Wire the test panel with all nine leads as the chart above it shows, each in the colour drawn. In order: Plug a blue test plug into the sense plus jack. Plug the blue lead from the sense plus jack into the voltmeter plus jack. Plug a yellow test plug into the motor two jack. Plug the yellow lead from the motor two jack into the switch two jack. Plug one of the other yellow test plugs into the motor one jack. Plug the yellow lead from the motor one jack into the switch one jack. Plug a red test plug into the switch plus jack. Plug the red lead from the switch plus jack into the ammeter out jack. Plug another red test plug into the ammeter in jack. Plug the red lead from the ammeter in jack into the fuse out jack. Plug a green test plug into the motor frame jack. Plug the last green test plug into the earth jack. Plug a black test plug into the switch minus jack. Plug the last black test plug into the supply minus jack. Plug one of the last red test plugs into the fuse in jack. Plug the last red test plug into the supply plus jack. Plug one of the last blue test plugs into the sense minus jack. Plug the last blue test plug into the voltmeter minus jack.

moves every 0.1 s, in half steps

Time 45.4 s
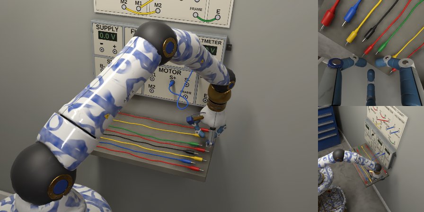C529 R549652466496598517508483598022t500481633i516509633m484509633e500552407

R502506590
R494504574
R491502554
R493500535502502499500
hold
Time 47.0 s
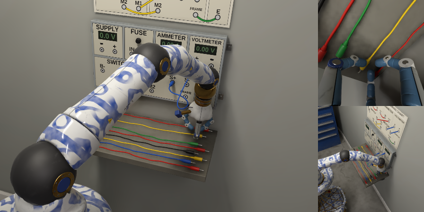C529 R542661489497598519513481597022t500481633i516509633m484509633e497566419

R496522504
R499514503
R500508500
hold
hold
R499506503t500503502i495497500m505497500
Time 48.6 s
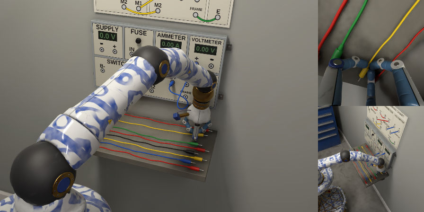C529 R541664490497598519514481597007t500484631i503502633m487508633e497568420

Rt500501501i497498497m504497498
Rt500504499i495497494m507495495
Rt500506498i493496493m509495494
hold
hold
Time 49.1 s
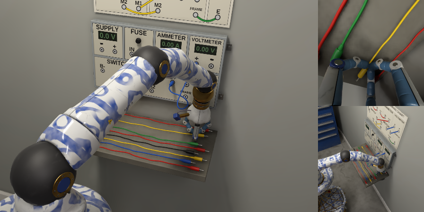C529 R541664490497598519514481597002t500486630i501501631m491505631e497568420

hold
hold
hold
R502504499
R505504493496502502500
R510504484494504501500m506496496
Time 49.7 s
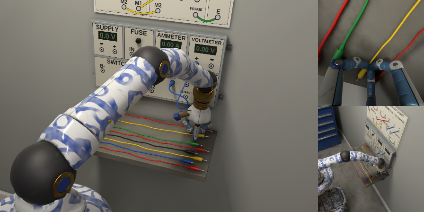C529 R541664490497598519514482597001t500487630i501501632m491506631e497568420

R514504475488504499500
R515504472483500497500t500504499
R514504473479498497500
R512504479479496497500
R508504485483496497500i493495494
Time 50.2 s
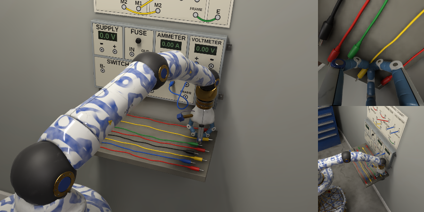C529 R545664483499600503513497599001t500487631i501502632m491506631e497572421

Rt500504498m507496496
R503504496
hold
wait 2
R500500500
hold
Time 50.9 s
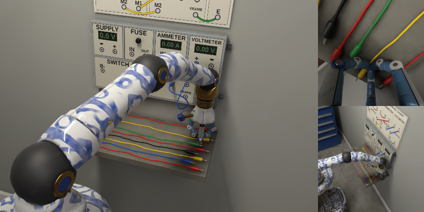C529 R545664482500600501513499599001t500487631i501502632m491506631e497574422

hold
hold
R500500500
Ri492495494
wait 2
Ri493495494
Rt500502499i499498496m503498497
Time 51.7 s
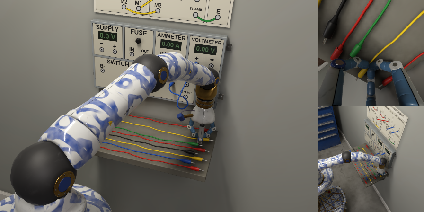C529 R545664482500600501513499599001t500487631i501502632m491506631e497574422

Rt500497500i509504499m497501500
Rt500494501i515508500m493504501
Rt500494502i515508501
Rt500495502i510506502
Ri504502501
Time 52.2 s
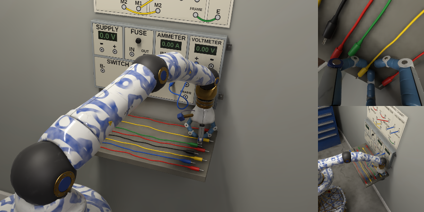C529 R545664483500600501513499599020t500482632i516509632m485509632e497574422

hold
hold
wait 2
R504504498
R507506496
R511508495t500499502
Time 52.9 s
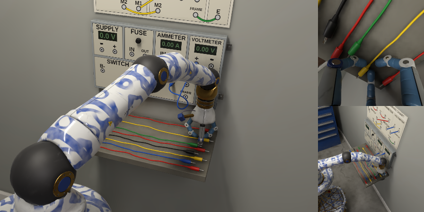C529 R546664482500600501513499599022t500481632i517509632m484509632e497574422

R511508495m499500501
hold
Ri500501501
Rm498500501
Rt500497503
Rt500501502i497499501m501498501
Rt500504501i496498501m503498501
hold
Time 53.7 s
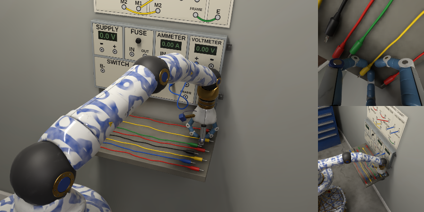C529 R547664482500600501513499599018t500483632i515509632m485508632e498575422

R503508501t500504500i496498500m504498500
Rt500498500i496498500m499500500
Ri496498500
Ri496498500
Ri496498501
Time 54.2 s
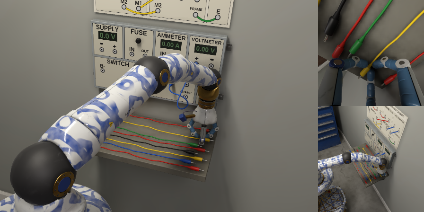C529 R547664482500600501513499599014t500484631i511506632m486508632e498575422

Rt500499501
Ri497498501
Ri497498501
Ri497498501
Ri497498501
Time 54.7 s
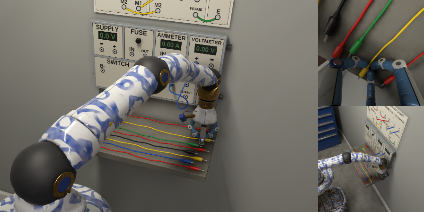C529 R547664482500600501513499599010t500484631i505503632m486508632e498575422

Ri497498501
Ri497498501
Ri497498501
Rt500501501i499499500m501500500
Rt500504499i497498497m505498498
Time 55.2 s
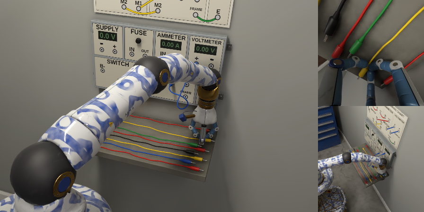C529 R547664482500600501513499599007t500484631i501501632m486508632e498575422

Rt500506498i494497495m508496496
Ri494496495
Rt500505498
Rm505497497
hold
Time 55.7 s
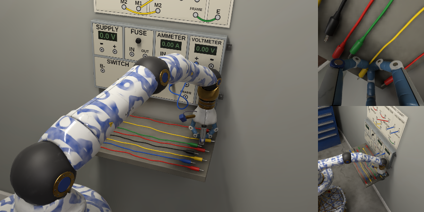C529 R547664482500600501513500599002t500486631i501501631m490506630e498575422

R501504502t500505498
Ri493496495
hold
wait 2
R500498500
R499492498
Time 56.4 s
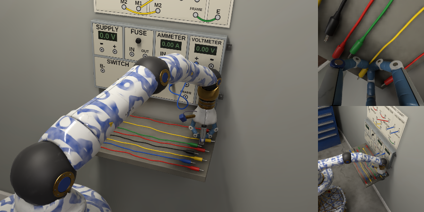C529 R547664482500600500513500599002t500486631i501501631m490506630e498575422

R496484488502498499500t500504498i494496496m504498498
R493478477504496498500t500503500i496497498m502499500
R486472458505494497500t500502500i497498499m501499500
R482468442507492496500i497497498
R473468422511488495500t500504498i495497496m503498498
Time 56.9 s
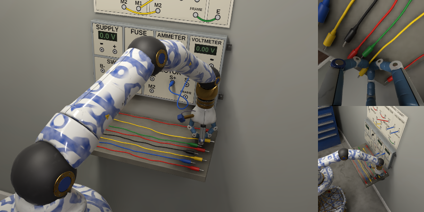C529 R544659474502600505509495600003t500486632i501502633m490506632e495559416

R464472410513482494500i494496495m504497497
R455476404514478493500t500505497m505497497
R447480408514474493500t500506497i493495494m506496496
R439482423512470492500i492495493
R431482443507466492500t500506496i492494493m507496495
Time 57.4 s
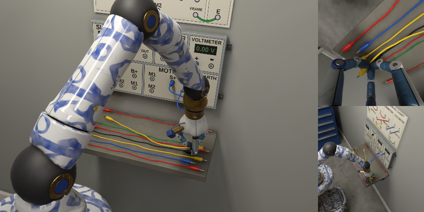C529 R533652452507598519487481597002t500487632i501502632m490506631e488534396

R426480463503464492500t500506496
R422478478502462490500i491494493
R421476494500462491500t500505497i492495494m505497497
R420476506498460492500t500504498i495496496m503498498
R426474512497460490500t500503499i496497497m502499499
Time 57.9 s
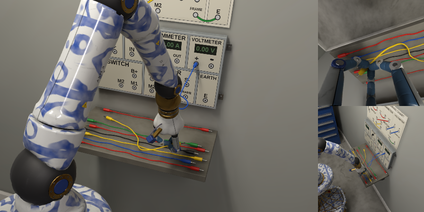C529 R513646447508597524454482587002t500487633i501502633m490506632e478524387

R430472512499462489500
R437470513499462489500
R444470517499462489500
R447470520499462489500m503498498
R448468521499462489500
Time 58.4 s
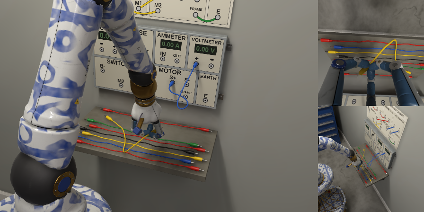C529 R497638452509596527425489566002t500487633i501502633m490506632e469519382

R453472526501462488500
R461476535503464487500
R471484550504466489500
R480492563505470488500
R492502578508474489500
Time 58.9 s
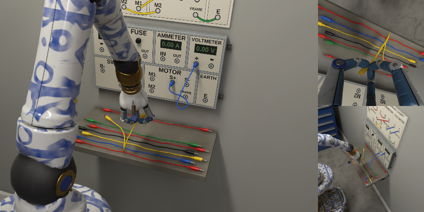C529 R488633463510594532408497539002t500487633i501502633m490506632e466519384

R501506587508478489500t500504498i495496496
R509510589507484492500t500504497i494496495m504497497
R514512587508490494500t500505497i493495495m505497497
R519512578506494495500t500506496i493495494m506497496
R517510565503496496500i492494493m507496495
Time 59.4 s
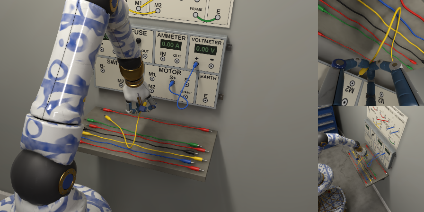C529 R490636485512592538403502526002t500487633i501502633m490506632e470527398

R515508553502498499500t500507496i491494492m507496495
R512506538
R511504526
R506502517t500505497i493495495m505497497
R504500507502500499500t500503498i495496497m503499499
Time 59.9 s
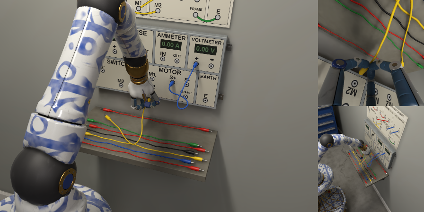C529 R492638495512592539403502525001t500487633i501502633m490506632e472532405

hold
Rt500504498i495496496m503498498
R500500500
hold
hold
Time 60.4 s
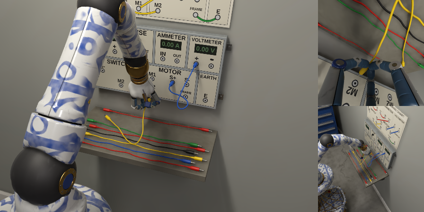C529 R493638495512591539403502525002t500487633i501501634m490506632e472532405

R499494503
R500488504
R500482509500502500500
R502480513
R502484513
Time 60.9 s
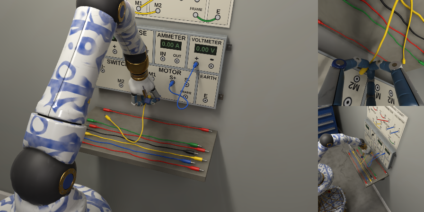C529 R493634497512591539403502525002t500487633i501501634m490506632e472532404

R501494511
R501498506
hold
hold
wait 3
R501500502
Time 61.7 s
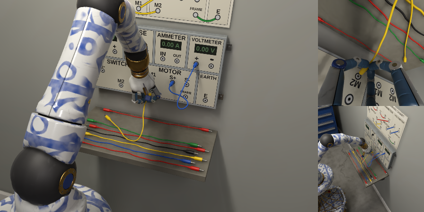C529 R493634498512591539403502525002t500487633i501501634m490506632e472533405

R500500504
R501500506
R501500506
R502502508
R500502509
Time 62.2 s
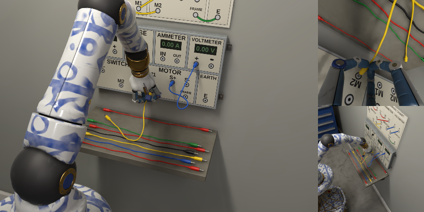C529 R493634500512591539403502525002t500487633i501501634m490506632e472534406

R500502509
R501500506
R500500500
R501498497
hold
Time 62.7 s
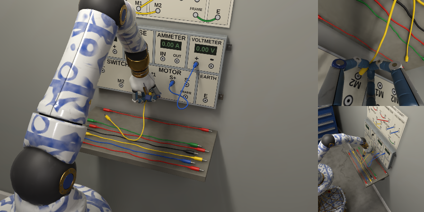C529 R493634500512591539403502525002t500487633i501502634m490506632e472534407

hold
hold
hold
R500498500504500498500
R502494499508500498500
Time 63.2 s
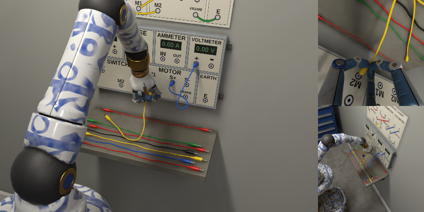C529 R493634500513591540403502525002t500487633i501502634m490506632e472534406

R502492499513500496500
R500490500515500495500
R499490503517500494500t500505497i494496495m505498497
R501490502517500494500i493495494m505497496
R500490504513500496500t500506496m506496495
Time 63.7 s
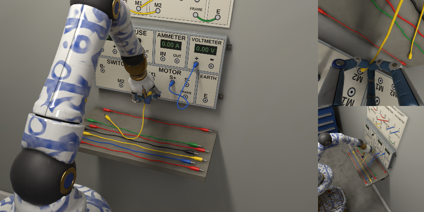C529 R493632500516585550403503526002t500487633i501502634m490506632e469530403

R502492504508500498500t500507496i492494493m507496495
Ri491494492m507496495
Rt500507496m508496495
hold
R500500504
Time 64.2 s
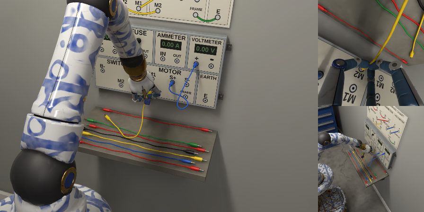C529 R493631501517582554404503526001t500487633i501502634m491506632e468530402

hold
R504500512
R506500517
R507500519i490494492
R504502513
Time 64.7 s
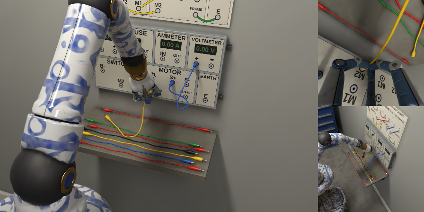C529 R494631502517582554404503526001t500488632i501502633m491506632e469531403

R504500516
hold
R504502516
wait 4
R504500516
hold
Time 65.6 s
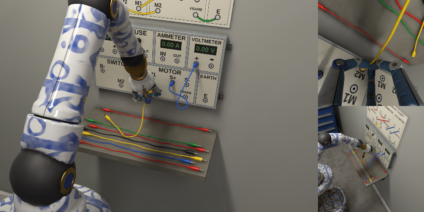C529 R494631502518582554404503527001t500488632i501502633m491506632e469531404

R504498516
hold
R503498514
hold
hold
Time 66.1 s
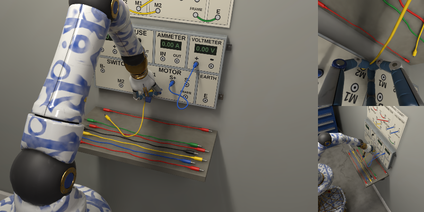C529 R494630503517582554404503526001t500488632i501502633m491506632e469531404

hold
hold
hold
R503502510
hold
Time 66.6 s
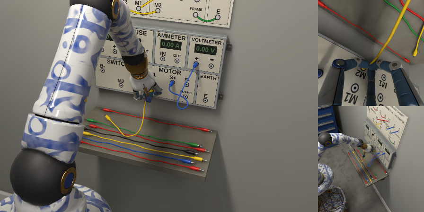C529 R495630503517582554404503526001t500488632i501502633m491506632e469531404

R502500513
hold
R502502513
R503502514
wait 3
R503500514
R501498515
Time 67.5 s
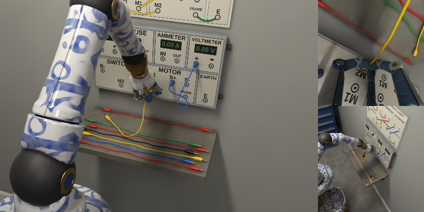C529 R495630503518582554404503527001t500488632i501502633m491506632e469531404

hold
R502498517
R502498517502498499500
hold
hold
hold
R503500514
hold
R504502516
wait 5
R501500515
hold
hold
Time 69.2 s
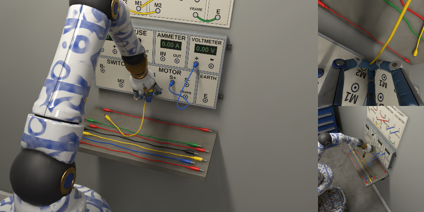C529 R495630503518582554404503527001t500488632i501501633m491506632e469531404

R502500517
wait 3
R503500514t500505497i493495494m505496496
R501498511t500501498i502500497m500499498
R501496506t500495500i512506499m494502500
R499492498t500494501i515508500m493504501
R493486481500500500500t500493502i516508501
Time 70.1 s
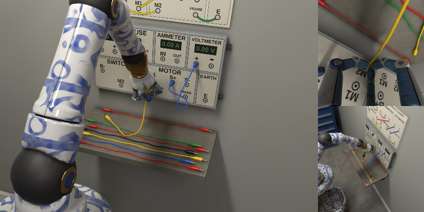C529 R494629503518582555404503526015t500483632i512507632m486508632e469531403

R488484461t500494502i508505501
R481480443t500498501i503501501
R477480431496500500500
R473486428490502503500
R473496433483504506500t500501499i499500500
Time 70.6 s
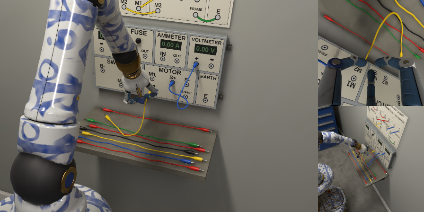C529 R489624487517584552404503527023t500480633i517510633m484510632e464523392

R474504448474504511500
R473510460466506512500
R473514469462506514500
R472516471463508516500
R469520478463508516500
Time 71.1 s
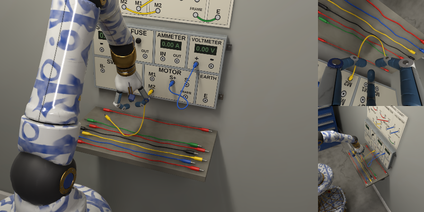C529 R482628477509596525405500533022t500481632i516510633m484510632e465523392

R462522486467510514500
R445530501472514512500
R431534514479518511500
R416540528484520508500
R412542539487520506500
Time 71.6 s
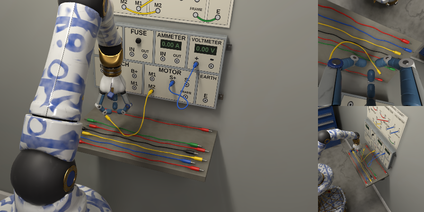C529 R464637479502600504411500546022t500481632i516510633m484510632e463530404

R423542552493520504500
R441540561496518504500
R464536571497516504500
R484532580499512503500
R496528578503508501500
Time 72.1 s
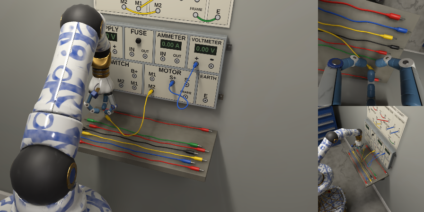C529 R453646496500600499419501558022t500481632i516510633m484510632e458546421

R503524570503506501500
R503516552502506499500
R503510534
R502504517
hold
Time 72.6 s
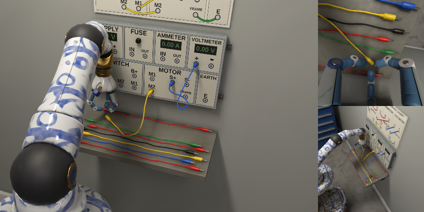C529 R453650506500600499420501561022t500481632i516510633m484510632e457559430

hold
hold
R505506502
R512518505503498501500
R518534509
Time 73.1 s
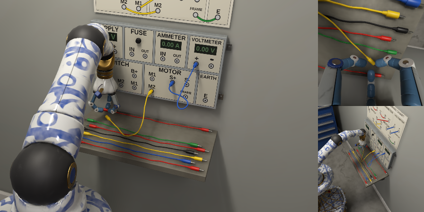C529 R455651507500600500420500560022t500481632i516510633m484510632e457560430

R521544512501498502500
R519546511500498500500
R515544508500498500500
R508534503502498499500
R503524501
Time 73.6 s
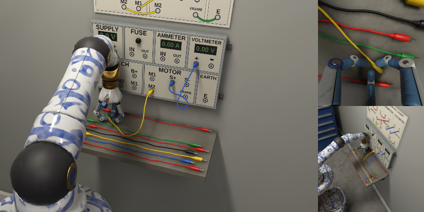C529 R459663509500600501419500559022t500481632i516510633m484510632e460568433

R500514500
R500508500
R500504500
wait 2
Rt500504500i496498500m504497500
hold
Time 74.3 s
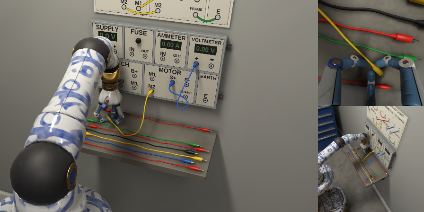C529 R459664509500600501419500559021t500482632i516509632m484509632e460568433

Rt500504500i496498500
Rt500504500i501500500
Rm500501500
Rt500504500
R499502498t500504500
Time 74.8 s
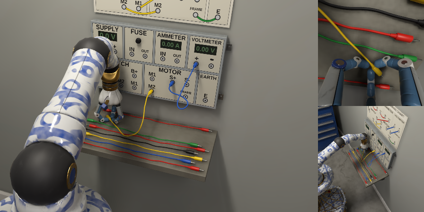C529 R459664509500600501419499559014t500488632i515508632m487508632e460568433

Rt500504501
Rt500504501
Rt500504501
Rt500504501
Rt500504501
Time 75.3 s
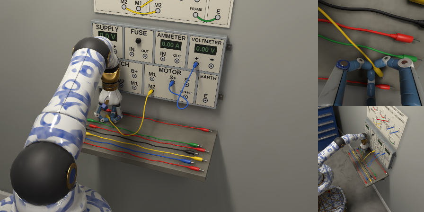C529 R459664509500600501419500559009t500494632i515508632m487508632e460568433

Rt500504500
Rt500501500m500499500
Rt500502498i496498498m504497498
Rt500503497i493496497m507496496
Rt500505496i492495495m508495495
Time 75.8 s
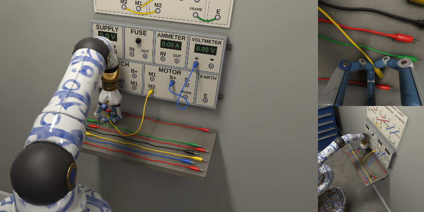C529 R459664509500600501419500559005t500498631i514508631m488507632e460568433

Ri493496496
Rt500503499i497498498m503498498
Rt500501500i499499500m501499500
hold
Rm502499499
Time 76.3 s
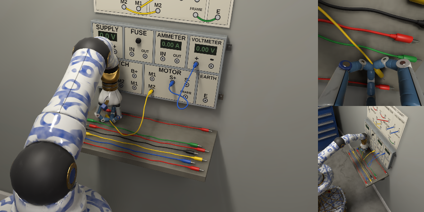C529 R459664509500600501419500559002t500498631i511507631m490506631e460568433

Rt500502499i498498498m503498498
Ri498498499m502499499
Rm503498498
Rt500503499i497497498m504498498
Rt500503498
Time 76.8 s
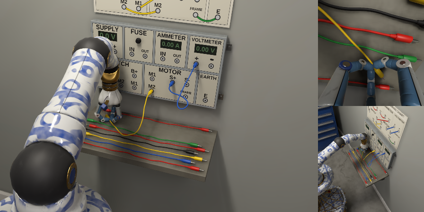C529 R459664509500600501419500559002t500498631i511507631m490506631e460568433

Ri496497497
Rt500503498m504497497
hold
Rt500502499i498498499m503498498
R499502498m502498499
hold
